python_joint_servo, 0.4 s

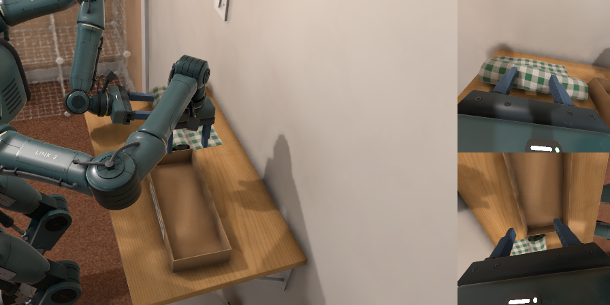R joints 92 41 -79 91 -88 102 -41, 500 -208 118, 0 0 -100, -100 -1 0, 78. L joints 107 1 -134 122 -160 100 139, 473 27 62, 98 0 -22, -1 -100 -4, 66. Torso joints 353. Base. Camera 219 -1007 879, 33 66 -67, 93 -35 11
right.servo_j([1.610, 0.722, -1.379, 1.584, -1.538, 1.788, -0.708])
right.gripper.move(0.078)
left.servo_j([1.864, 0.017, -2.343, 2.134, -2.792, 1.738, 2.422])
left.gripper.move(0.066)
torso.move(0.353)
base.move(0.000, 0.000, 0.000)

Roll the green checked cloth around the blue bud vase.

left.servo_j([1.868, 0.037, -2.352, 2.070, -2.810, 1.661, 2.397])
